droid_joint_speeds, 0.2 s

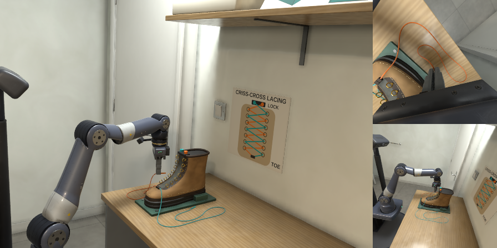R joints -13 32 51 0 95 -142, 559 119 96, 2 0 -100, 41 91 1, 4. Torso joints 284. Base. Camera -205 -1167 642, 56 80 -21, 83 -56 6

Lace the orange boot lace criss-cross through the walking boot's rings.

[-0.03, -0.27, -0.05, 0.08, 0.22, 1.56, 1.00, 0.000, 0.000, 0.000, 0.00]
